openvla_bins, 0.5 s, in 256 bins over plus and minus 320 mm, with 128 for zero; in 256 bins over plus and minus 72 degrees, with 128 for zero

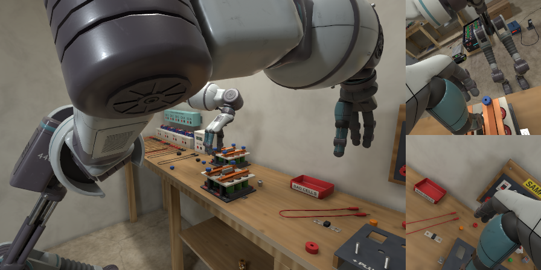R 380 25 568, 3 98 21, 78 -15 60, 119, tips 21 -14 152, 30 130 154, 6 130 155. L 56 69 1007, 2 97 22, 65 -19 74, 36, tips 21 -30 153, 33 -86 154, 9 -86 154. Base. Camera 464, -3 -98 -20

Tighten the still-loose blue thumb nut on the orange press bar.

128 128 128 128 128 128 255 128 128 128 128 128 128 128 128 128 136 116 132 126 50 112 77 128 128 128 128 128 128 128 128 128 128 128 128
